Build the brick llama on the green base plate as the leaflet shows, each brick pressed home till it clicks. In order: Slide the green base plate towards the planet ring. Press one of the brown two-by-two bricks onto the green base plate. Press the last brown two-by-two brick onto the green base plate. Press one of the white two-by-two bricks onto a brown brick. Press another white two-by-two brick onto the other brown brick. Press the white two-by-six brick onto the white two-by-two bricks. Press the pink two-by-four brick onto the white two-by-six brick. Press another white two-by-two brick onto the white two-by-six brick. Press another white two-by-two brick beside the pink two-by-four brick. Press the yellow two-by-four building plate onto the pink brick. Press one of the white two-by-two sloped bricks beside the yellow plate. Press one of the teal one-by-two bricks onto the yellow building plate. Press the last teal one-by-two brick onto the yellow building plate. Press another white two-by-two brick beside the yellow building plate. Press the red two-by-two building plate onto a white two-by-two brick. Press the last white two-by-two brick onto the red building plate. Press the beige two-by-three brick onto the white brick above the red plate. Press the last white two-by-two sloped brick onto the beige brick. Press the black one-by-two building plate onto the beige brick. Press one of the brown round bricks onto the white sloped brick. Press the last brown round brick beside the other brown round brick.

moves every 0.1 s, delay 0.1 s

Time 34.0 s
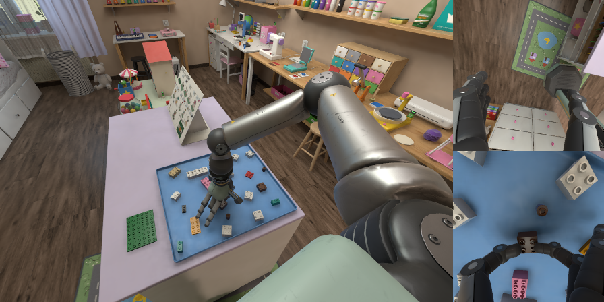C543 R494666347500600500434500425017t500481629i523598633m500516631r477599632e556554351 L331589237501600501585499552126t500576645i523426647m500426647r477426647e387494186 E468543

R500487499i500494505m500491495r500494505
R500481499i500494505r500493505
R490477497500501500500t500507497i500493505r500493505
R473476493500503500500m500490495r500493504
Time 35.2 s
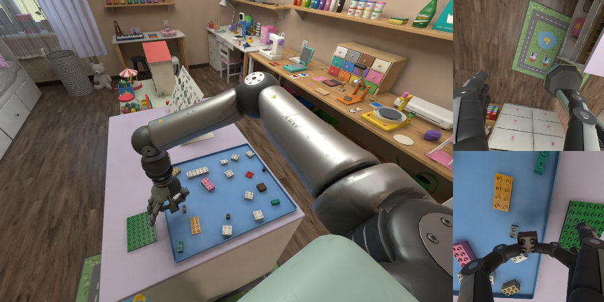C543 R447656337501600500415500448017t500481629i523582643m500516631r477579645e516552347 L331589237501600501585499552126t500576645i523426647m500426647r477426647e388495186 E468543

R444502487500511501500i500496502
R449504489500509501500e451509468
R460508491500506501500
R477513495
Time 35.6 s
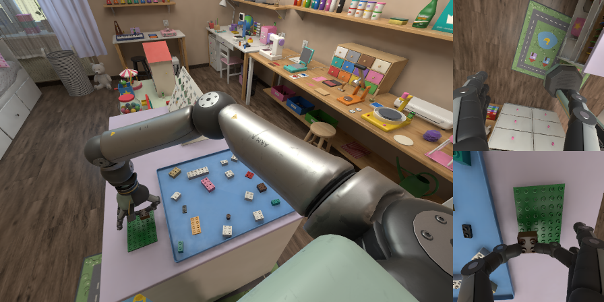C543 R421659332501600499407500462017t500481629i523579645m500516631r477578645e490559331 L332590237501600501585499552126t500576645i523426647m500426647r477426647e388495186 E468543

R491512498
R499505500
hold
R502499500501500500500
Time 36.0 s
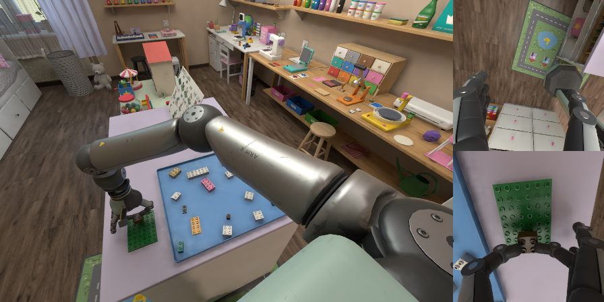C543 R418662331500600499407500462017t500481629i523579645m500516631r477578645e487561328 L332590237501600501585499552126t500576645i523426647m500426647r477426647e388495186 E468543

hold
hold
hold
hold
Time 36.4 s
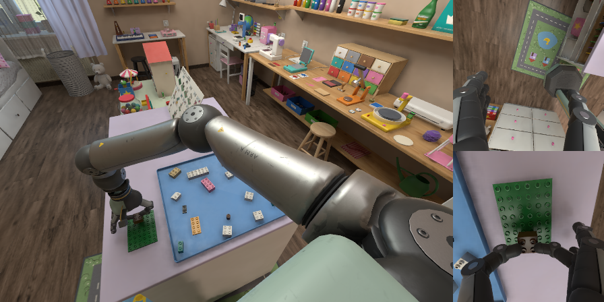C543 R418662331500600500407500462017t500481629i523579645m500516631r477578645e487561328 L332590237501600501585499552126t500576645i523426647m500426647r477426647e388495186 E468543

R502498500
hold
R502499500
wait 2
R502502499
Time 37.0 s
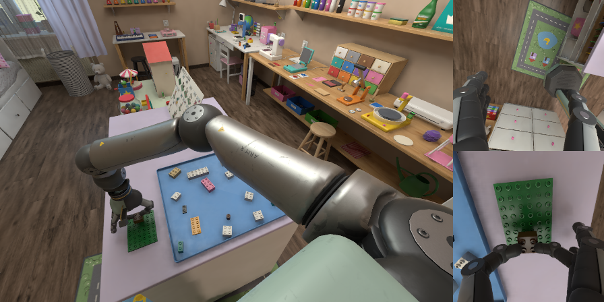C543 R419662332500600500407500462017t500481629i523579645m500516631r477578645e487561329 L332590237501600501585499552126t500576645i523426647m500426647r477426647e388495186 E468543

R502505499500499500500
R502506500
R502504500
R502502499
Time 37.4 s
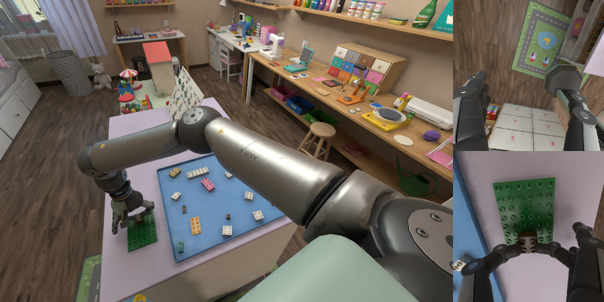C543 R419664332500600500408500462017t500481629i523579645m500516631r477578645e487563328 L332590237501600501585499552126t500576645i523426647m500426647r477426647e388495186 E468543

hold
hold
hold
R501500500
R500501500
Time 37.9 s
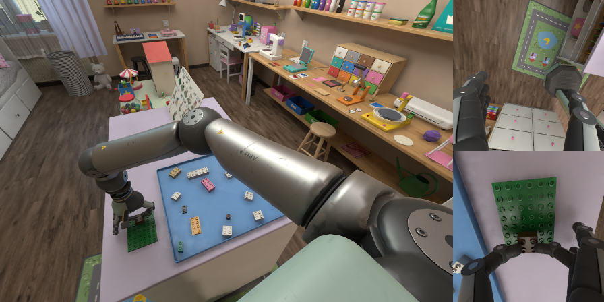C543 R419665332500600500408500462017t500481629i523579645m500516631r477578645e487563328 L332590237501600501585499552126t500576645i523426647m500426647r477426647e388495186 E468543

R500501499
R501501499500499501500
R502503499
R502505499500500500500
